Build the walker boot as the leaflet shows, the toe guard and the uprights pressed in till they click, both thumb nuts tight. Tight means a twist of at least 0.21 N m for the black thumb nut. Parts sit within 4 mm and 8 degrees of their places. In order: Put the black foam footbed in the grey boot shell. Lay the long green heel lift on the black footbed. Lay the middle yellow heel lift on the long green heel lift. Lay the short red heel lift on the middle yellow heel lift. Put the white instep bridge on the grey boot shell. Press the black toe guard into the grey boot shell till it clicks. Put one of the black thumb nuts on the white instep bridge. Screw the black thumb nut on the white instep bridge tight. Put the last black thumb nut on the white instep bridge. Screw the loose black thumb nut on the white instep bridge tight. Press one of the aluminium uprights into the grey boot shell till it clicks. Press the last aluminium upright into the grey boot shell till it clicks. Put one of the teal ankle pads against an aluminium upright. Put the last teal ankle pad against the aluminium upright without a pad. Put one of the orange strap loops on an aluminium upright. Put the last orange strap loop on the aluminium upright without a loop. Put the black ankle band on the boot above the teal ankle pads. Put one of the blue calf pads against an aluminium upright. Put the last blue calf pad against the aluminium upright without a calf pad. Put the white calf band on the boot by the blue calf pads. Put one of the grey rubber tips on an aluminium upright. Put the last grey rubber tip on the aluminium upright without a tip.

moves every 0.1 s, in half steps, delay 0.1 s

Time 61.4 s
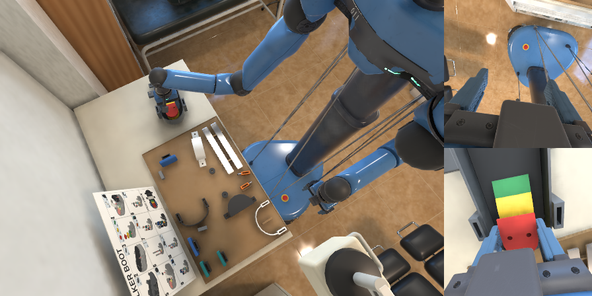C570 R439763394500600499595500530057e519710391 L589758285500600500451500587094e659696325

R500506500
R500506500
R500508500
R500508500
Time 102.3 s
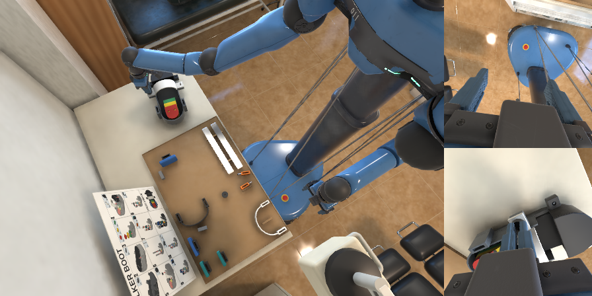C570 R412758415500600500488500599008e491690401 L589758285500600500451500587094e659696325

R500500500500388500500
R500500500500388500500
R500500500500390500500
R500500500500390500500
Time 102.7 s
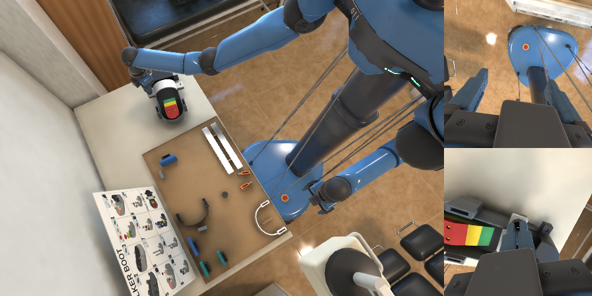C570 R412758415500600500417500556008e491690401 L589758285500600500451500587094e659696325

R500498500500390502500
R502498500500390502500
R502500500500390500500
R500500500500390500500
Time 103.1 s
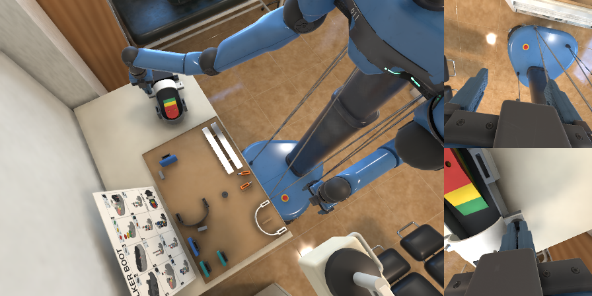C570 R413758415500600500403500475008e491690401 L589758285500600500451500587094e659696325

R500500500500398500500
R500500500500436500500
R500498500500478500500
hold
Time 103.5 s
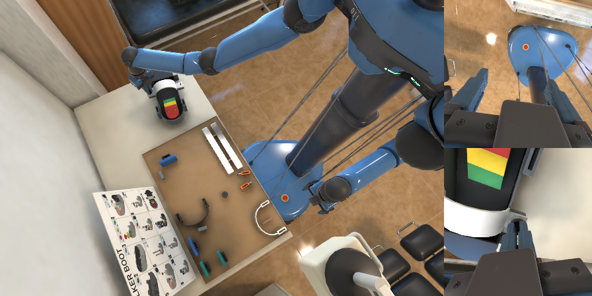C570 R412758415500600500434500425008e491690401 L589758285500600500451500587094e659696325

R500500500
hold
R500500500
R500506500
R500510500500508500500
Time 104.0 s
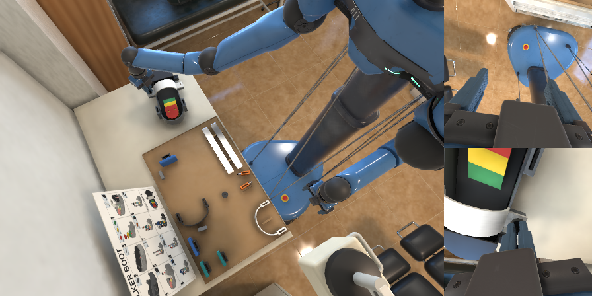C570 R412758415500600500434500424008e491690401 L589758285500600500451500587094e659696325

R500508500500546500500
R502508500500588500500
R502508500500608500500
R502508500500612498500
